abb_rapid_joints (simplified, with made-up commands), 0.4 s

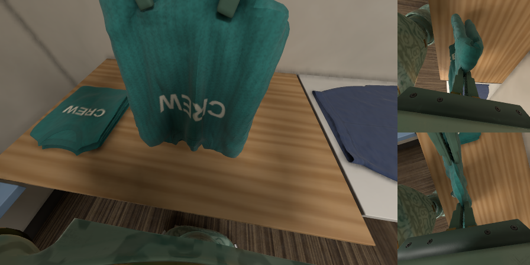R joints 133 17 -67 93 -105 122 -39, 411 8 410, 12 30 -94, 99 -9 10, 6. L joints 132 35 -68 98 -104 132 113, 421 115 410, 6 -29 -96, 99 -9 9, 5. Torso joints 224. Base. Head 9 54. Camera 189 11 448, 58 9 -81, 15 -99 0
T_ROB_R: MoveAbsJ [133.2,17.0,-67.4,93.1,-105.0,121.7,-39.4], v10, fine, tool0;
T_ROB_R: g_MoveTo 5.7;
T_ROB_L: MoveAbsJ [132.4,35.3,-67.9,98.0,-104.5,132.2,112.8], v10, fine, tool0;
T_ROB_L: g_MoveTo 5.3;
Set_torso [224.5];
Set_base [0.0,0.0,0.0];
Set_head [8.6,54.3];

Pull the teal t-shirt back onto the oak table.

T_ROB_R: MoveAbsJ [132.3,16.8,-67.2,95.6,-105.6,120.3,-38.3], v30, fine, tool0;
T_ROB_R: g_MoveTo 3.2;
T_ROB_L: MoveAbsJ [131.0,37.2,-66.5,102.5,-104.8,130.8,116.4], v50, fine, tool0;
T_ROB_L: g_MoveTo 3.6;
Set_base [0.0,-0.1,0.0];
